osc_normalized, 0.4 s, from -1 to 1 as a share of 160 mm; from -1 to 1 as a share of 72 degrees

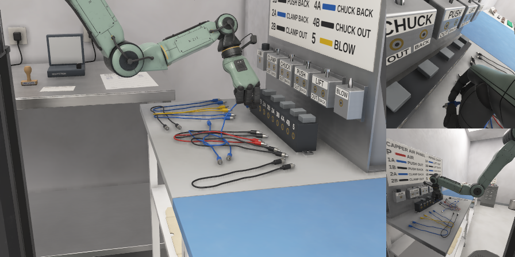R 650 77 64, 10 23 -97, 18 -96 -21, 0, tips 20 43 129, 25 68 133, 8 54 75, -14 52 67. Base. Camera 219 -1326 477, 17 93 -32, 98 -18 -1

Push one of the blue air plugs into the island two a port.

[-0.112, 0.004, -0.099, -0.122, -0.069, 0.288, 1.00, 0.000, 0.000, 0.000, 0.000, 0.000, 0.000, 0.000, 0.000, 0.000, 0.000, 0.000, 0.000, 0.000, 0.000, 0.000]
